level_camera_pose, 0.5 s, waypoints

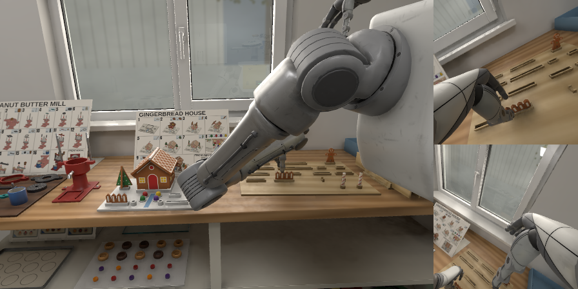R 388 -114 922, -30 94 13, -20 -19 96, 104, tips 9 -10 133, 25 112 135, 7 113 135, -11 113 131. L 239 358 926, 17 98 5, 6 4 -100, 15, tips 15 -29 134, 17 -73 135, 6 -47 80, -11 -43 71. Base. Camera 1281, -1 27 96, 100 2 0
R597472480470594513480481596104t500500500i500500500m500500500r500500500 L560590482517598505506504400015t500500500i500500500m500500500r500500500 B500500500

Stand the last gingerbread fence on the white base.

L561596482517598505506504400007t501495500i500506500
